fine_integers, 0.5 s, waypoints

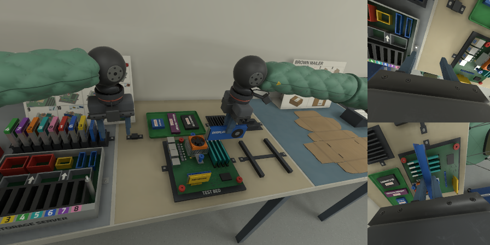R 612 -67 989, 0 0 -100, -100 0 0, 14. L 633 303 982, 0 0 -100, 11 -99 0, 60. Base. Camera 208 247 1380, 72 -27 -64, -23 -96 14
61162,-6697,98896,22189,-22227,66,1392,63336,30277,98176,31361,1670,-25,6045,0,0,0

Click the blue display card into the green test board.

54466,2067,94500,22210,-22229,-1,825,63326,30291,98159,31367,1669,-24,6045,-1,-3,1
